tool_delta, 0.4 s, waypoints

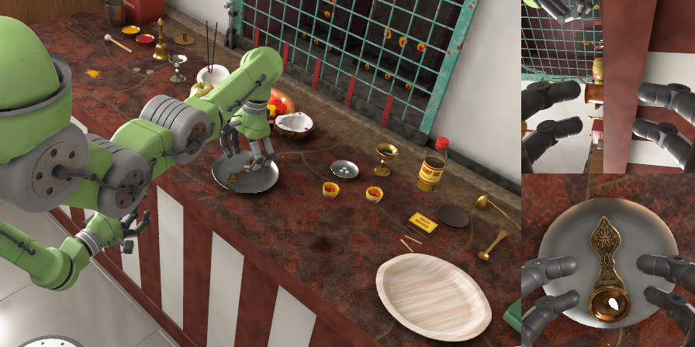R 33 787 986, -8 99 -7, -68 0 73, 46, tips 18 -31 131, 18 31 130, -18 41 138, -18 -35 134. L -194 847 898, 57 -8 82, 5 100 6, 45, tips 18 31 131, 18 -30 131, -18 -31 131, -18 30 131. Camera 832, 6 64 77, 100 -10 0

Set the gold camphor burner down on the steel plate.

R543499447501493500501t500500500i500500500m500491493r500504497 L500500499500500500501t500500500i500500500m500500500r500500500
